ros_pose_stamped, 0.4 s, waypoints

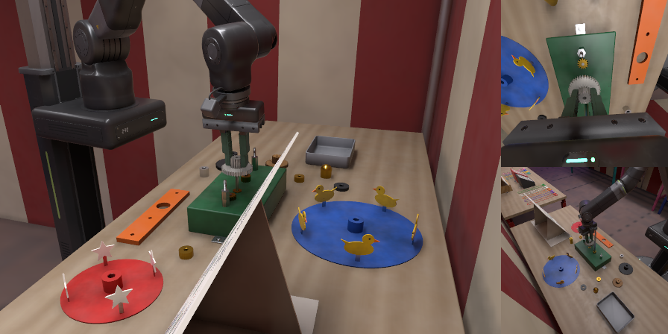R 594 -219 126, -2 14 -99, -99 -14 0, 22. Base. Camera 959 -911 426, -40 83 -38, 90 43 -1
pose: {position: {x: 0.5943, y: -0.2190, z: 0.1262}, orientation: {x: -0.753, y: 0.654, z: 0.054, w: 0.047}}
gripper: {position: 0.0216}
base: {forward: 0.0000, left: 0.0000, turn_left: 0.000}

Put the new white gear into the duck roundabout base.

pose: {position: {x: 0.5943, y: -0.2190, z: 0.1212}, orientation: {x: -0.753, y: 0.654, z: 0.054, w: 0.047}}
gripper: {position: 0.0000}
base: {forward: 0.0000, left: 0.0001, turn_left: 0.000}
